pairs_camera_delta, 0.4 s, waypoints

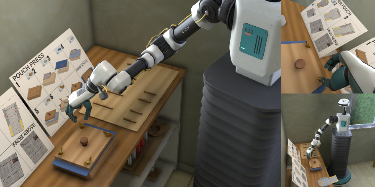R -236 94 1610, -2 77 64, -98 12 -17, 25, tips 17 27 125, 23 68 126, 6 67 125, -10 40 66, -22 39 59. Base. Camera 2001, -1 -77 -63

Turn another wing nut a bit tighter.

position x=+8 y=+14 z=-44 rotation rx=+1.3 ry=-22.4 rz=-11.6 grip=+1 thumb thumb_x=+0 thumb_y=+0 thumb_z=+0 index index_x=+0 index_y=+0 index_z=+0 middle middle_x=+0 middle_y=-1 middle_z=+0 ring ring_x=+0 ring_y=+0 ring_z=+0 little little_x=+0 little_y=+0 little_z=+0 | base forward=+0 left=+0 turn_left=+0.0
